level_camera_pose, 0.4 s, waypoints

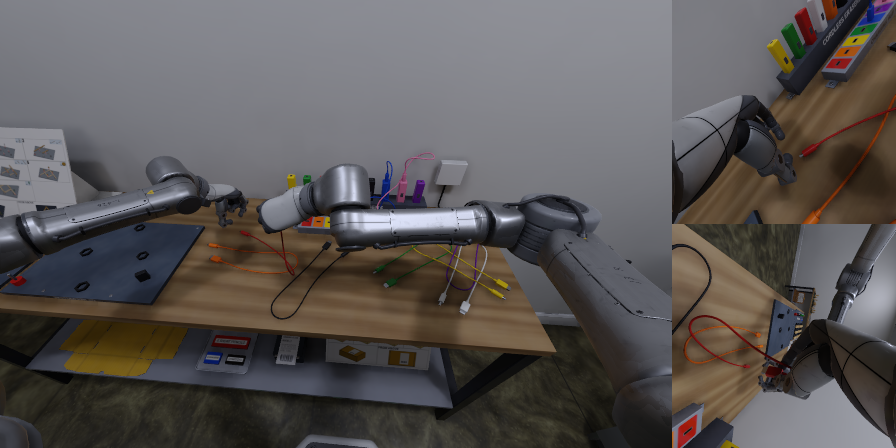R -142 380 441, -35 57 74, -87 8 -48, 3, tips 16 37 134, 18 63 135, 7 49 67, -11 47 60. L -310 502 569, 0 100 0, -49 0 -87, 13, tips 16 -30 122, 18 -72 123, 7 -47 80, -11 -43 71. Base. Head 4 42. Camera 557, 0 68 74, 100 0 0
R464595360465557574413508452003t500500500i500500500m500500500r500500500 L422626392500600500451500413013t500500500i500500500m500500500r500500500 B500500500 E500500

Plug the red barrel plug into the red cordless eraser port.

R464595360465557574413508452000t504536483i506466482m500499500r500499500 L427637389500600500454500411007t500494499i500505499r500500499
